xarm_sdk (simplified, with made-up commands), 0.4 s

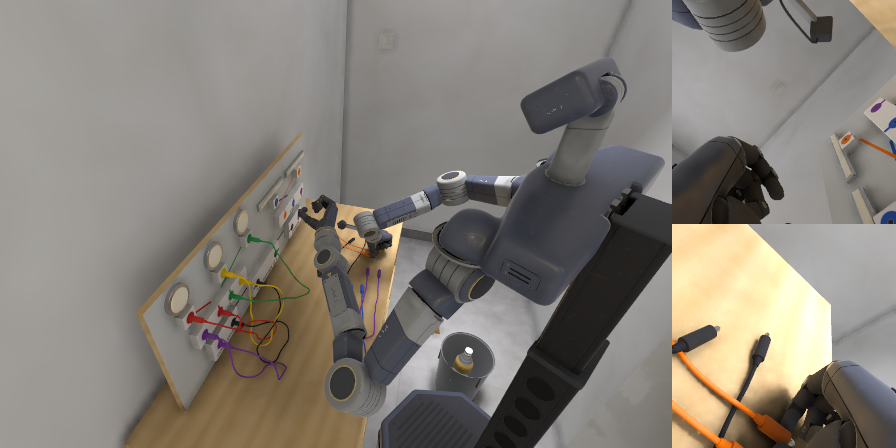R 518 -79 -3, -12 -6 -99, 39 -92 1, 3, tips 17 33 107, 18 57 108, 7 44 74, -10 40 66, -22 39 59. L 582 189 296, 98 10 19, -10 100 0, 11, tips 17 -29 107, 18 -66 108, 6 -43 75, -10 -40 67, -21 -39 60. Base. Camera -124 721 878, 59 -54 -59, -66 -75 2
right.set_servo_cartesian([518.0, -78.7, -3.0, 179.6, 7.8, 22.8])
right.set_gripper_position(24)
right.move_thumb(17.2, 32.9, 106.9)
right.move_index(18.4, 57.4, 108.0)
right.move_middle(6.5, 43.8, 74.3)
right.move_ring(-9.8, 40.1, 65.9)
right.move_little(-21.6, 39.3, 59.2)
left.set_servo_cartesian([582.4, 188.7, 296.4, -0.4, 79.1, 5.2])
left.set_gripper_position(97)
left.move_thumb(17.3, -28.6, 106.5)
left.move_index(17.5, -65.7, 107.7)
left.move_middle(6.1, -43.4, 74.6)
left.move_ring(-9.9, -40.3, 66.5)
left.move_little(-21.0, -39.1, 59.9)
base.move(0.0, 0.0, 0.0)

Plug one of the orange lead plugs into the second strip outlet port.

right.set_servo_cartesian([516.8, -77.2, -5.5, 179.9, 8.0, 23.0])
right.set_gripper_position(0)
right.move_thumb(19.0, 43.8, 100.8)
right.move_index(20.4, 49.1, 102.8)
right.move_middle(6.6, 43.9, 69.5)
right.move_ring(-9.7, 40.2, 61.2)
right.move_little(-20.4, 39.3, 55.8)
left.set_servo_cartesian([582.8, 189.0, 296.3, -0.3, 79.1, 5.3])
left.move_thumb(17.3, -28.5, 106.6)
left.move_index(16.9, -65.5, 107.9)
left.move_middle(6.1, -43.4, 74.7)
left.move_ring(-10.0, -40.3, 66.6)
left.move_little(-21.4, -39.2, 60.3)
